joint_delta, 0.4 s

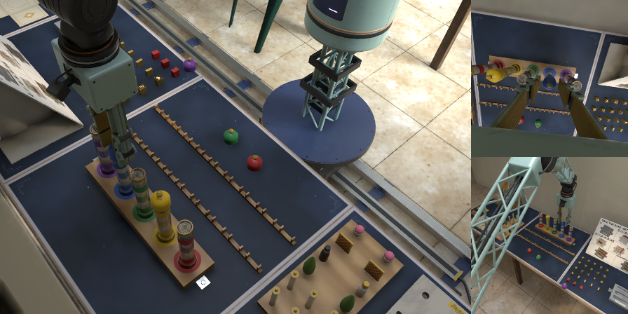R joints -9 56 72 0 52 9, 980 151 183, 0 0 -100, -1 -100 0, 51. Torso joints 224. Base. Camera 1202 711 896, -43 -43 -79, -75 66 5

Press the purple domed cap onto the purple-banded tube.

R513448584500467487500 B500500500
